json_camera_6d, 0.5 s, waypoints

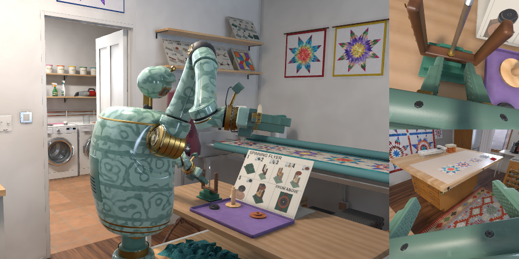R 233 -9 921, 98 15 -14, -12 -15 -98, 110. L 50 284 1907, 58 61 54, 63 9 -77, 32. Base. Camera 1411, 2 -99 -11
{"right": {"position": [0.233, -0.009, 0.921], "rotation": [0.173, -0.977, 0.126, -0.118, -0.147, -0.982], "gripper": 0.110}, "left": {"position": [0.050, 0.284, 1.907], "rotation": [0.519, -0.788, 0.331, 0.628, 0.089, -0.773], "gripper": 0.032}, "base": [0.000, 0.000, 0.000]}

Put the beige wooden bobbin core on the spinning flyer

{"right": {"position": [0.233, -0.009, 0.920], "rotation": [0.173, -0.977, 0.123, -0.119, -0.145, -0.982], "gripper": 0.110}, "left": {"position": [0.098, 0.251, 1.826], "rotation": [0.559, -0.797, 0.227, 0.515, 0.119, -0.849], "gripper": 0.055}, "base": [0.000, 0.000, -0.001]}
